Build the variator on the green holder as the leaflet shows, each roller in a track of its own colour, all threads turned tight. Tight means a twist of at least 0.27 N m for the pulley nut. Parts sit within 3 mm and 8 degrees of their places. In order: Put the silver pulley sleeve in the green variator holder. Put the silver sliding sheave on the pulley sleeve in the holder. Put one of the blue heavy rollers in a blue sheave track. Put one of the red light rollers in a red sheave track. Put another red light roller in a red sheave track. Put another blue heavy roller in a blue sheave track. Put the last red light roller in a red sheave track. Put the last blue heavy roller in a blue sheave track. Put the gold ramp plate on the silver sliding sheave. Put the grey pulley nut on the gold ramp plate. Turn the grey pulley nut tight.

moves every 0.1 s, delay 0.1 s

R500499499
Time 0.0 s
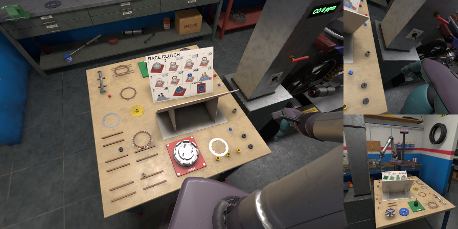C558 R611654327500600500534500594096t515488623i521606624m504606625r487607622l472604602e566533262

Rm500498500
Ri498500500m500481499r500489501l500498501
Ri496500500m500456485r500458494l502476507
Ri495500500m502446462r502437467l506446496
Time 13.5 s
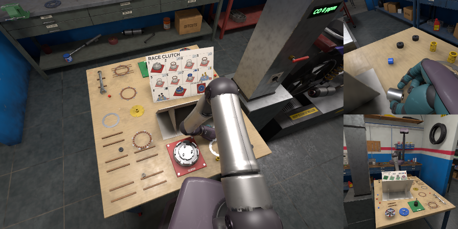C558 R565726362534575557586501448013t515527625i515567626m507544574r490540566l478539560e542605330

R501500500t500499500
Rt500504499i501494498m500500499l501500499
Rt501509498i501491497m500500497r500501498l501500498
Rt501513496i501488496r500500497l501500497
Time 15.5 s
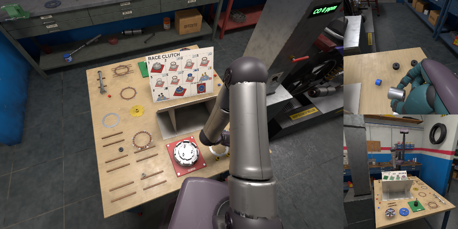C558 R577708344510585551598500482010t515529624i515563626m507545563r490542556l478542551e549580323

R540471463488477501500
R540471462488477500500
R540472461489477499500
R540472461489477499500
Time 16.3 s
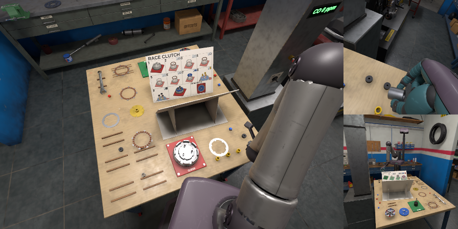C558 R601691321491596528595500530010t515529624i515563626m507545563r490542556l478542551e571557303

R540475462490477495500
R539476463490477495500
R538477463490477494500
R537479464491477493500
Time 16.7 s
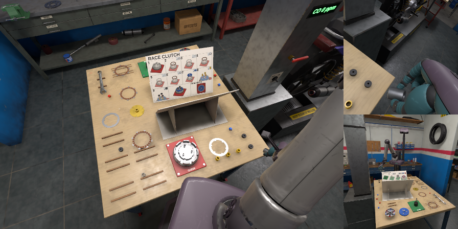C558 R613684309491598515585500553010t515529624i515563626m507545563r490542556l478542551e580548288

R536480464491478493500
R533482467492479493500
R529485471493481493500
R522489477495485495500
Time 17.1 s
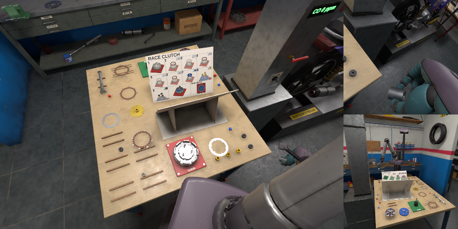C558 R624678299496600504570500571010t515529624i515563626m507545563r490542556l478542551e584543273

R515492484497489496500
R508495490
hold
hold
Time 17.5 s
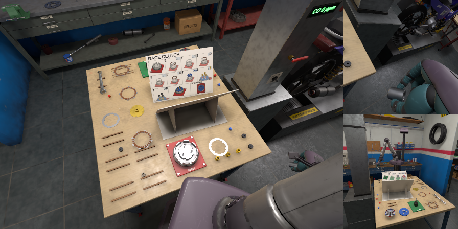C558 R629675294500600500561500579010t515529624i515563626m507545563r490542556l478542551e586541267

hold
hold
hold
hold
R499500500
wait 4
B497501498
B492503494
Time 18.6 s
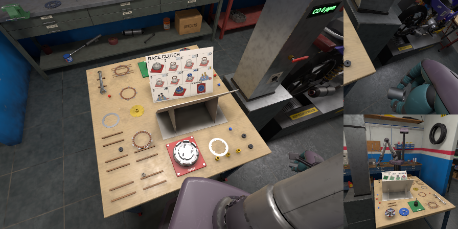C558 R629676293500600500561500579010t515529624i515563626m507545563r490542556l478542551e586541267

B486505490
B481507486
B475509482
B469511478
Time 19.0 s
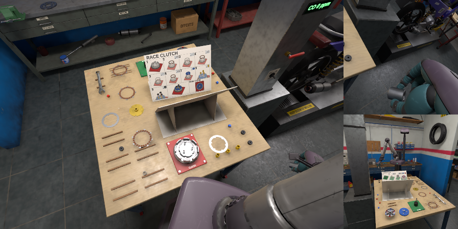C558 R629676293500600500561500579010t515529624i515563626m507545563r490542556l478542551e586541268

B464513474
B460515471
B456517467
B451518464
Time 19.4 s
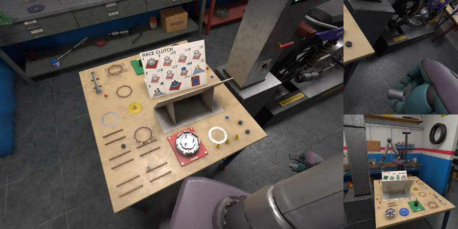C558 R629676293500600500561500579010t515529624i515563626m507545563r490542556l478542551e587541269

B447520461
B443521458
B440523455
B437524453
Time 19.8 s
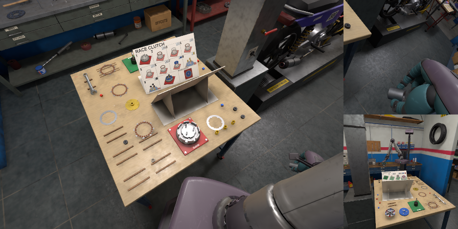C558 R629676293500600500561500579010t515529624i515563626m507545563r490542556l478542551e587541270

B434526452
B432527450
B431527449
B430527448
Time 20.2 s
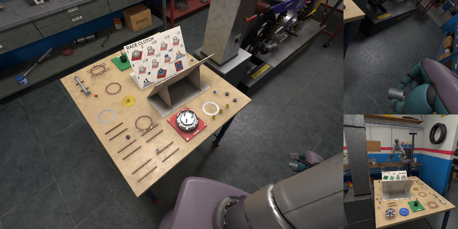C558 R629676293500600500561500579010t515529624i515563626m507545563r490542556l478542551e586541267

B429528448
B428528447
B428528447
B429528447
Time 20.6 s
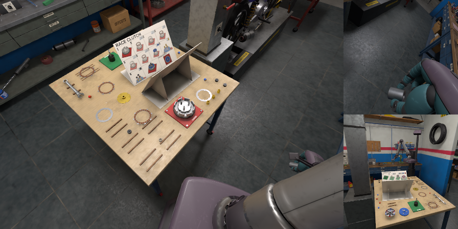C558 R629676293500600500561500579010t515529624i515563626m507545563r490542556l478542551e588541271

B431528449
B432527450
B434526451
B436524452
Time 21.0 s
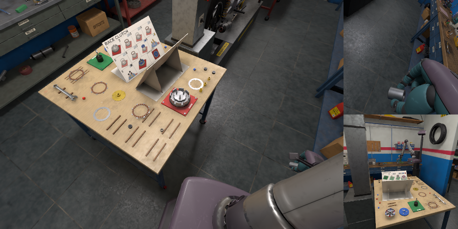C558 R629676293500600500561500579010t515529624i515563626m507545563r490542556l478542551e588541271

B439523455
B442522458
B446521460
B450519463
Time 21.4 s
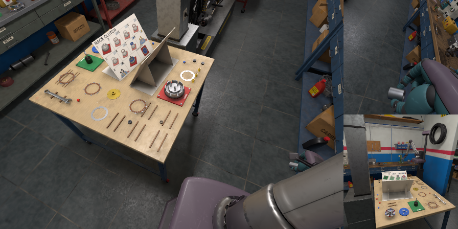C558 R629675294500600501561500579010t515529624i515563626m507545563r490542556l478542551e588541270

B454517466
B459515470
B463513473
B468512477
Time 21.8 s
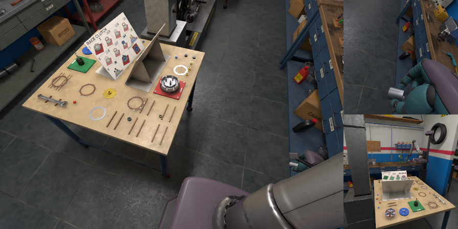C558 R629675294500600501561500579010t515529624i515563626m507545563r490542556l478542551e587541269

B473510480
B479508485
B485505489
B491503493
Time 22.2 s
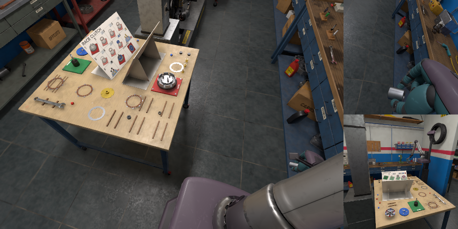C558 R630675294500600501561500579010t515529624i515563626m507545563r490542556l478542551e587541268

hold
B499502499
B500504500
B499508500
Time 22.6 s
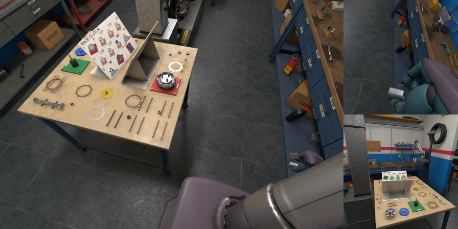C558 R629676293500600500561500579010t515529624i515563626m507545563r490542556l478542551e586541267

B498512500
B497516500
B497520500
B497523500
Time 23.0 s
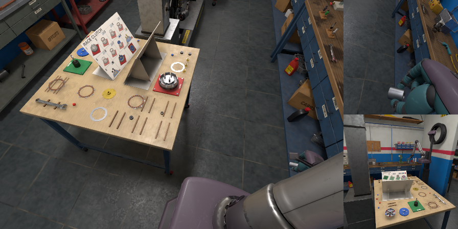C558 R629676293500600500561500579010t515529624i515563626m507545563r490542556l478542551e587541267

B497526500
B497529500
B496532500
B495536500
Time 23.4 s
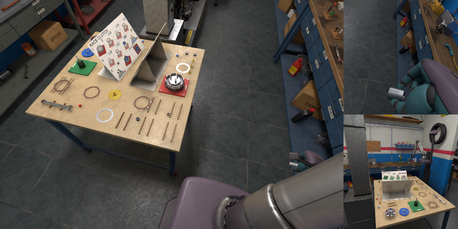C558 R629676293500600500561500579010t515529624i515563626m507545563r490542556l478542551e587541266

B495539499
B495542499
B494545500
B493548500
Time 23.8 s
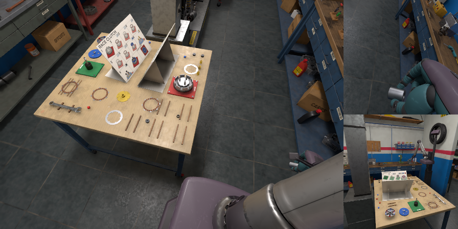C558 R629676293500600500561500579010t515529624i515563626m507545563r490542556l478542551e588541266

B493551500
B493553499
B493556500
B493558500
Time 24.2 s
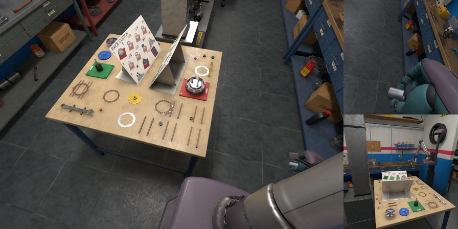C558 R629676293500600500561500579010t515529624i515563626m507545563r490542556l478542551e589541266

B492561500
B492563499
B492565499
B491567499
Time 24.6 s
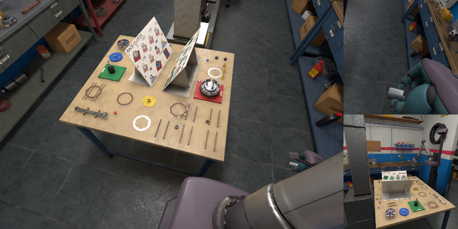C558 R629676293500600500561500579010t515529624i515563626m507545563r490542556l478542551e589541266

B491569500
B491571500
B491572500
B490574499
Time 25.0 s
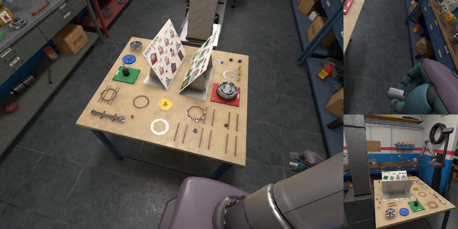C558 R629676293500600500561500579010t515529624i515563626m507545563r490542556l478542551e586541267

B490575499
B490576499
B490576500
B490577500
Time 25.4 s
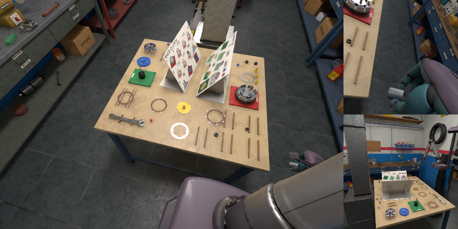C558 R629676293500600500561500579010t515529624i515563626m507545563r490542556l478542551e590541266

B490578499
B490579499
B490579499
B490579500
